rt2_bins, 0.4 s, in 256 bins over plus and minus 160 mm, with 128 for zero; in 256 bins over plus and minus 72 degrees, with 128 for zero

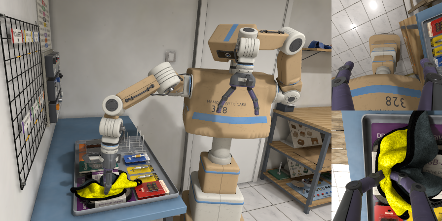R 411 -520 52, 8 -6 -99, -94 -33 -5, 4, tips 0 -10 145, 0 11 146. L 281 -42 339, 0 0 -100, 0 -100 0, 126, tips 0 75 146, 0 -74 147. Base. Camera 1119 -346 566, -96 3 -28, 1 100 7

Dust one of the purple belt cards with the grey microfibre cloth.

0 130 124 128 128 128 128 255 128 128 128 128 128 128 128 128 128 128 128 128 0 128 128 128 128 128 128 128 128 128
